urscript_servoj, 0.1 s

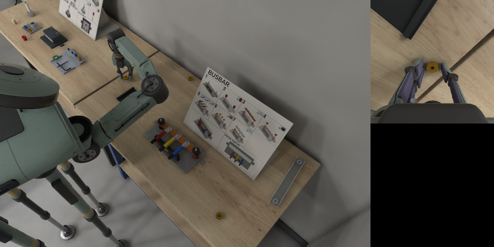R joints 6 108 -86 99 -72 91 43, 580 357 24, 0 0 -100, -77 63 0, 41. Torso joints 578. Base. Camera 241 -697 1086, 33 47 -82, 82 -57 0
servoj([0.1126, 1.8835, -1.4945, 1.7301, -1.2479, 1.5950, 0.7477])
rq_move(168)
set_torso([0.578])
set_base([0.000, 0.000, 0.0000])

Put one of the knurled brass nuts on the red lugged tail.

servoj([0.1124, 1.8825, -1.4941, 1.7298, -1.2487, 1.5960, 0.7390])
rq_move(225)
set_base([0.000, 0.000, -0.0002])
